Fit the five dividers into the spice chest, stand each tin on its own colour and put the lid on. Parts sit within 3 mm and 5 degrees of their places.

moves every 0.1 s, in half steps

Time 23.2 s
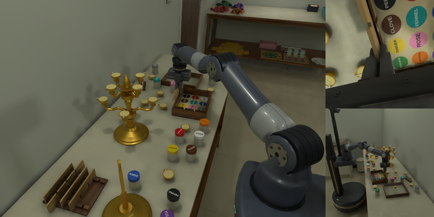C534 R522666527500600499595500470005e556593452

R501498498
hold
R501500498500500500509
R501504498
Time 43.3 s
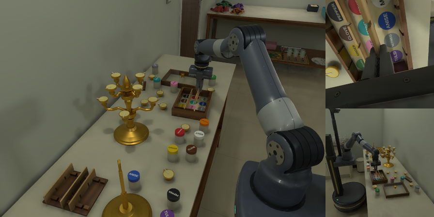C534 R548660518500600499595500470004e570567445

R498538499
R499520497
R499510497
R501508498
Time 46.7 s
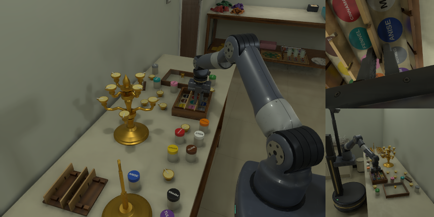C534 R548678518499600500595500470015e569575449

hold
R501484498
R501462498
R500432496
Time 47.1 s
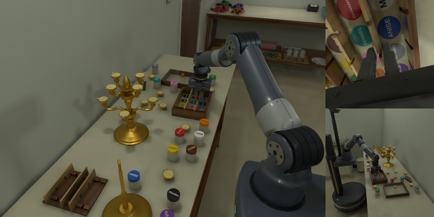C534 R548672518499600500595500470015e569573448

R499406491
R492412462
R481450419
R472480387
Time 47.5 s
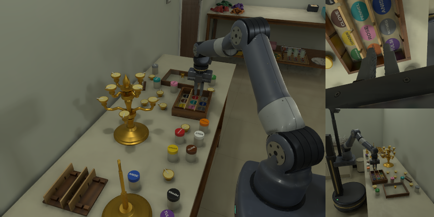C534 R545658506499600500595501470015e570559438

R471494378
R469498380
R465498383
R461500383
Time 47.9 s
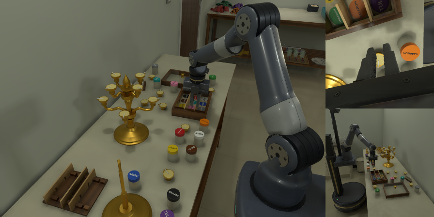C534 R537657480499600500595501470015e567546423

R455500383
R451500386
R449498387
R443498391
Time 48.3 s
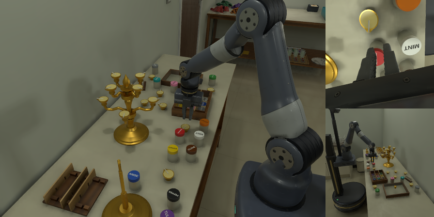C534 R526657455500600500595500470015e564539409

R437500395
R431500397
R426498399500500500500
R422500404
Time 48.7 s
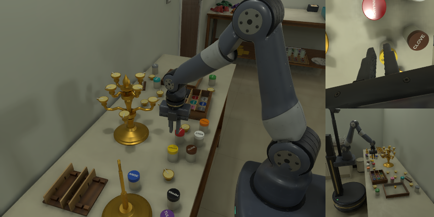C534 R511657433500600501595500470015e558537399

R417500406
R413498411
R410498418
R405500421
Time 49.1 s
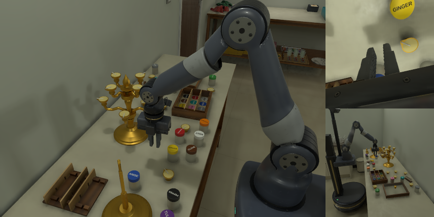C534 R494657416500600500595500470015e549539391

R401500426
R400498432
R395498434
R393500440
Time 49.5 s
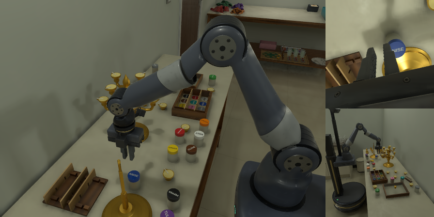C534 R471657400500600500595500470015e536546385

R392500446
R391500450
R390504452
R401514458
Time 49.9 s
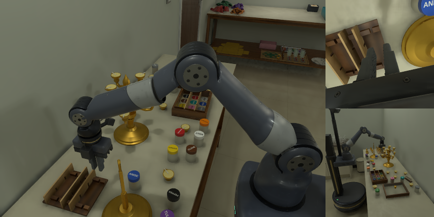C534 R447658389500600500595500470015e521560380

R414528463
R436536472
R465538486
R488526497
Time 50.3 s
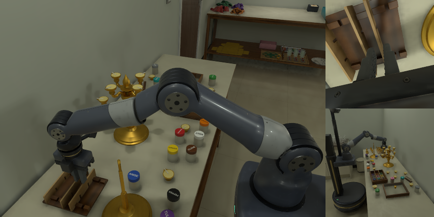C534 R432666382500600500595500470015e511575377

hold
hold
R502498501
hold
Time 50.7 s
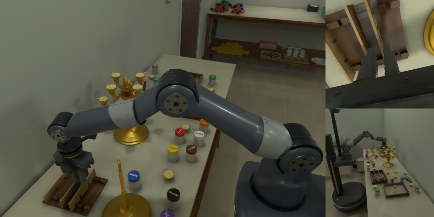C534 R432667382500600500595500470015e510576377

R504508501
R505522504
R505538504
R501546503
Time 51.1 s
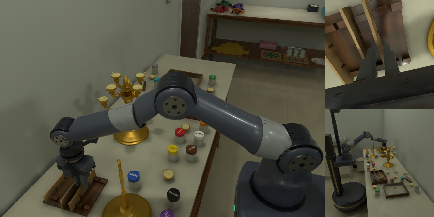C534 R432673383500600500595500470015e509578377

R502546501
R502536501
R502524501
R502508501
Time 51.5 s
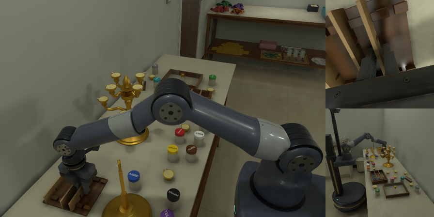C534 R432681383500600500595500470015e507582378

hold
hold
R502498501500500500485
hold
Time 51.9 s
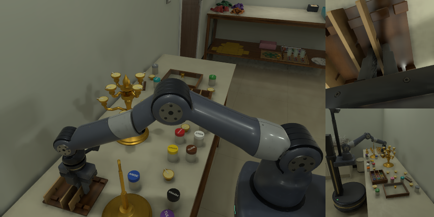C534 R432680383500600500595500470013e507582378

hold
hold
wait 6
R503498503
hold
